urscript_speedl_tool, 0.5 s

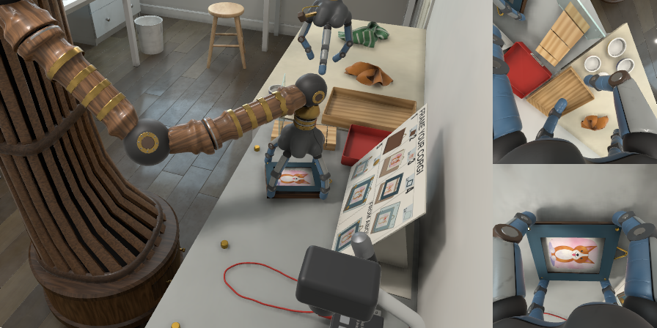R 156 792 919, -4 100 0, 72 3 -70, 186, tips 0 -104 180, 103 -2 180, 0 102 180, -103 -1 179. L 255 567 1246, 0 100 0, -98 1 18, 56, tips 0 38 179, 146 0 158, 0 -38 179, -146 0 158. Base. Camera 822, 1 63 77, 100 -2 0

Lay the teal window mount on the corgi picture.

speedl(in_tool([0.001, 0.001, 0.012, 0.00, 0.00, 0.00]), a=5) # right
rq_move(32) # right
set_thumb([0.000, 0.000, 0.000]) # right
set_index([0.000, 0.000, 0.000]) # right
set_middle([0.000, 0.000, 0.000]) # right
set_ring([0.000, 0.000, 0.000]) # right
speedl(in_tool([0.000, 0.000, 0.000, 0.00, 0.00, 0.00]), a=5) # left
rq_move(182) # left
set_thumb([0.000, 0.000, 0.000]) # left
set_index([0.000, 0.000, 0.000]) # left
set_middle([0.000, 0.000, 0.000]) # left
set_ring([0.000, 0.000, 0.000]) # left
set_base([0.000, 0.000, 0.000])
